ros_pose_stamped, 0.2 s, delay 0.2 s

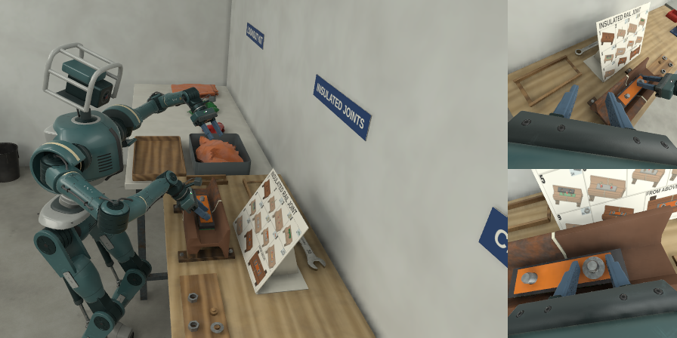R 503 -4 126, 63 31 -71, 43 -90 0, 46. L 440 309 320, 67 -32 -66, -43 -90 1, 50. Base. Camera 890 -1324 1018, -15 88 -45, 97 21 9
right_pose: {position: {x: 0.5030, y: -0.0038, z: 0.1264}, orientation: {x: -0.902, y: -0.206, z: -0.371, w: 0.086}}
right_gripper: {position: 0.0463}
left_pose: {position: {x: 0.4399, y: 0.3093, z: 0.3200}, orientation: {x: 0.890, y: -0.199, z: 0.399, w: 0.092}}
left_gripper: {position: 0.0498}
base: {forward: 0.0000, left: 0.0000, turn_left: 0.000}

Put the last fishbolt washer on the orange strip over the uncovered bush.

right_pose: {position: {x: 0.5137, y: -0.0252, z: 0.1622}, orientation: {x: -0.905, y: -0.189, z: -0.372, w: 0.079}}
right_gripper: {position: 0.0523}
left_pose: {position: {x: 0.4401, y: 0.3093, z: 0.3199}, orientation: {x: 0.890, y: -0.199, z: 0.399, w: 0.092}}
base: {forward: 0.0001, left: 0.0001, turn_left: 0.000}
